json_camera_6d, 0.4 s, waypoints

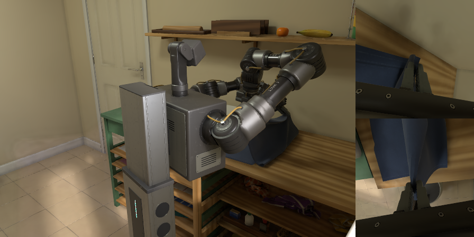R 317 -9 1413, 0 86 52, 76 33 -56, 10. L 612 -25 1732, 74 61 28, 60 -41 -69, 7. Base. Camera 704, -4 -94 -34
{"right": {"position": [0.317, -0.009, 1.413], "rotation": [0.648, -0.394, 0.651, 0.761, 0.333, -0.556], "gripper": 0.010}, "left": {"position": [0.612, -0.025, 1.732], "rotation": [0.303, -0.679, 0.669, 0.596, -0.413, -0.689], "gripper": 0.007}, "base": [0.000, 0.000, 0.000]}

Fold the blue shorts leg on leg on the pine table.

{"right": {"position": [0.282, -0.009, 1.444], "rotation": [0.645, -0.376, 0.665, 0.764, 0.318, -0.561], "gripper": 0.006}, "left": {"position": [0.591, -0.026, 1.750], "rotation": [0.322, -0.667, 0.672, 0.601, -0.404, -0.689], "gripper": 0.007}, "base": [0.000, 0.000, 0.001]}
